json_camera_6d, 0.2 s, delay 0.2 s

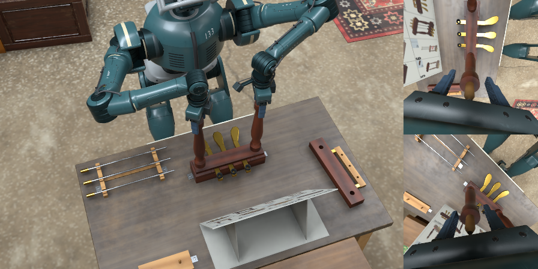R -10 -38 1776, 2 58 82, 33 -77 54, 58. L 196 -98 1815, 2 58 81, -12 -81 58, 68. Base. Camera 1750, -2 -58 -82
{"right": {"position": [-0.010, -0.038, 1.776], "rotation": [-0.942, -0.261, 0.209, 0.334, -0.774, 0.539], "gripper": 0.058}, "left": {"position": [0.196, -0.098, 1.815], "rotation": [-0.993, 0.109, -0.052, -0.119, -0.805, 0.581], "gripper": 0.068}, "base": [0.000, 0.000, 0.000]}

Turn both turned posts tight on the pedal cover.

{"right": {"position": [-0.010, -0.039, 1.775], "rotation": [-0.950, -0.242, 0.196, 0.311, -0.780, 0.543], "gripper": 0.050}, "left": {"position": [0.196, -0.098, 1.814], "rotation": [-0.989, 0.130, -0.067, -0.144, -0.802, 0.580], "gripper": 0.050}, "base": [0.000, 0.000, 0.000]}
